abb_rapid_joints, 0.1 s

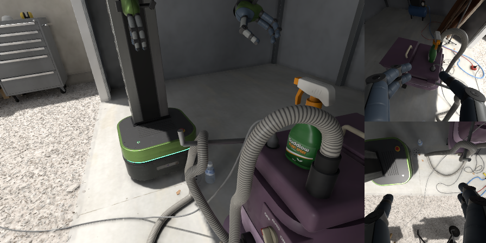R joints -20 9 67 14 -114 21, 408 -76 832, 0 0 -100, 100 0 0, 126, tips 0 -75 146, 12 74 147, -12 74 147. L joints 18 16 40 76 -53 7, 645 282 824, 76 3 -64, 4 -100 0, 55, tips 0 36 145, 12 -36 146, -12 -36 146. Torso joints 793. Camera 1194 -189 929, -83 27 -48, 35 93 -9
T_ROB_R: MoveAbsJ [-20.0,9.4,66.6,13.8,-113.6,21.2], vmax, fine, tool0;
T_ROB_R: g_MoveTo 126.1;
T_ROB_R: Set_thumb [0.0,-74.8,145.6];
T_ROB_R: Set_index [11.5,73.6,146.7];
T_ROB_R: Set_middle [-11.5,73.6,146.7];
T_ROB_L: MoveAbsJ [17.6,16.4,40.1,76.1,-52.7,6.6], vmax, fine, tool0;
T_ROB_L: g_MoveTo 54.9;
T_ROB_L: Set_thumb [0.0,36.5,145.1];
T_ROB_L: Set_index [11.5,-35.5,146.3];
T_ROB_L: Set_middle [-11.5,-35.5,146.3];
Set_torso [793.4];

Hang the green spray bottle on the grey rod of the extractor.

T_ROB_R: MoveAbsJ [-20.0,9.4,66.8,13.8,-113.7,21.3], vmax, fine, tool0;
T_ROB_L: MoveAbsJ [17.6,14.6,44.7,74.0,-53.5,10.0], vmax, fine, tool0;
T_ROB_L: g_MoveTo 55.1;
T_ROB_L: Set_thumb [0.0,37.4,144.9];
T_ROB_L: Set_index [11.5,-35.5,146.4];
T_ROB_L: Set_middle [-11.5,-35.5,146.4];
Set_torso [784.2];
